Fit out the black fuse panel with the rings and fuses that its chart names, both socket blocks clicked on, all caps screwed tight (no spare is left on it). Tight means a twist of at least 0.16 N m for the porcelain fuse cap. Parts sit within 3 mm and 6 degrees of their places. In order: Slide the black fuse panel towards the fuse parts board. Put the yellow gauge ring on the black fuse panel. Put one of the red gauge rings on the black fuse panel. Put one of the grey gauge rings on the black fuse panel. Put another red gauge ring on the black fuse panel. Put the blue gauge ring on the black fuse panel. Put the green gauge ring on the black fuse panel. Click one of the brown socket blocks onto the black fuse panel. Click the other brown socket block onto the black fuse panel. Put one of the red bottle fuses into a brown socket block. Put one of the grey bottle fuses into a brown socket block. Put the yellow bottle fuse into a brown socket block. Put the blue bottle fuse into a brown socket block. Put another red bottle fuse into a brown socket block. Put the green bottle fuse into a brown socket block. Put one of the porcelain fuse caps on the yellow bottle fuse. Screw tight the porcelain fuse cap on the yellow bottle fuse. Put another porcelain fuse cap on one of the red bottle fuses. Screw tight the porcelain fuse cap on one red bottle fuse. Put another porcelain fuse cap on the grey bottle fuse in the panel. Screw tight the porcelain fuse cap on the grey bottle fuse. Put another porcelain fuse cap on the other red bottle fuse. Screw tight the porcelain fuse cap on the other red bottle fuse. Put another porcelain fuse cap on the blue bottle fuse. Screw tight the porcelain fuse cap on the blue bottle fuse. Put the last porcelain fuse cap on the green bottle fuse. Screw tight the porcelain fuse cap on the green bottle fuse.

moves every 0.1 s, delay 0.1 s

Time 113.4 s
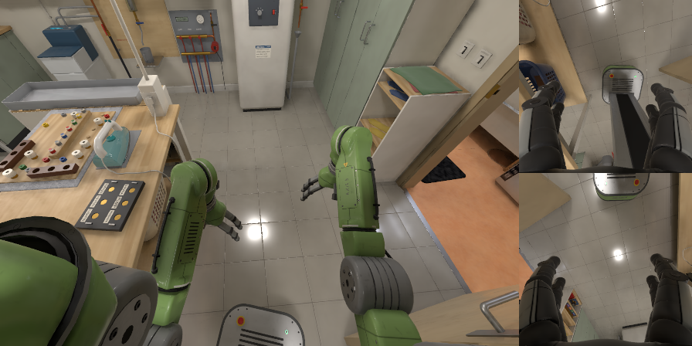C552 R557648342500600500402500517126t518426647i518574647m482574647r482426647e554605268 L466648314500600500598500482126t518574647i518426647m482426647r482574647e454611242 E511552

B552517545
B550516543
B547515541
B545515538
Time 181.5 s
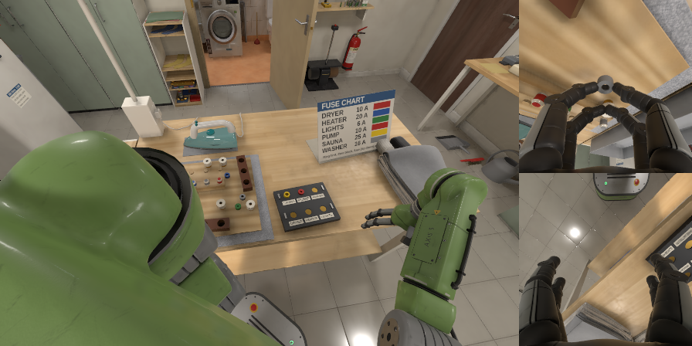C553 R601650307500600500419500559126t518426647i518574647m482574647r482426647e565607241 L403670339478595521430499429018t518516646i518482646m482494642r482506642e465640275 E537553

L551498521500498499500
L552499521500498499500
L553499520501498499500
L554500517501498499500
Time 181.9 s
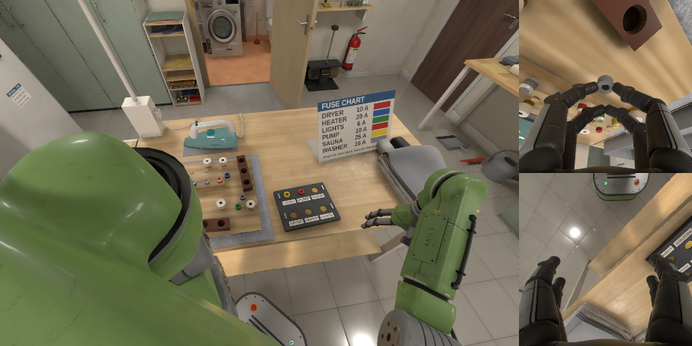C553 R601650307500600500419500559126t518426647i518574647m482574647r482426647e565607241 L424669347477595520432499427018t518516646i518482646m482494642r482506642e469641272 E537553

L554500514500498499500
L556500510500498499500
L556499507500498499500
L556499505500498499500
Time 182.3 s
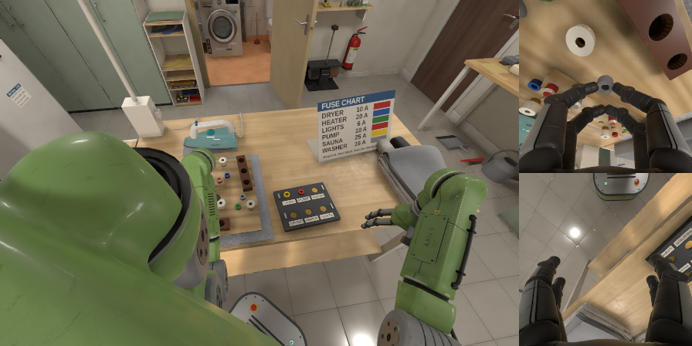C553 R601650307500600500419500559126t518426647i518574647m482574647r482426647e565607241 L446669353476595519435499424018t518516646i518482646m482494642r482506642e469641271 E537553

L556500504500498499500
L556500502500498499500
L556499502500498499500
L556499503500498499500
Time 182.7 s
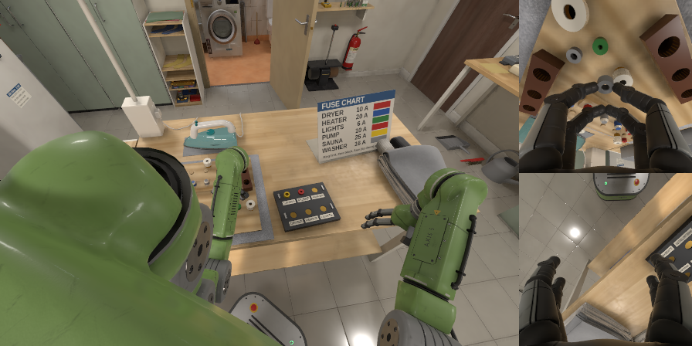C553 R601650307500600500419500559126t518426647i518574647m482574647r482426647e565607241 L466669355476595518437499422018t518516646i518482646m482494642r482506642e470640274 E537553

L556500504500498499500
L556500506500498498500
L556499508500498498500
L556499509500498499500
